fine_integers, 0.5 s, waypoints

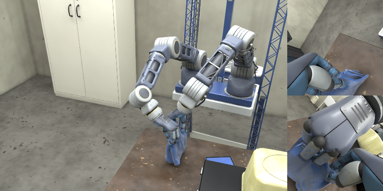R 827 -25 937, 1 19 -98, 7 98 19, 5, tips 12 28 105, 18 45 106, 3 45 106, -11 39 102. L 753 -25 939, 2 23 -97, 8 97 23, 4, tips 11 -25 106, 14 -42 105, 3 -43 105, -11 -40 103. Camera 1666 267 1618, -79 -39 -48, -44 90 -1
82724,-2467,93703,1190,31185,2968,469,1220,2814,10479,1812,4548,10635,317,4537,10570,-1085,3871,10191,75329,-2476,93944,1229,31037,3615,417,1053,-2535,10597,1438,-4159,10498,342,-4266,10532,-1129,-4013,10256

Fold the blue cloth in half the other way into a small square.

82183,-9180,90740,1200,30730,5962,0,1419,4807,9745,1665,3245,10117,394,3950,10298,-1070,3819,10166,74813,-9094,90998,1209,30198,7674,0,1413,-5133,9701,1597,-3019,10041,384,-3652,10283,-1075,-3906,10187
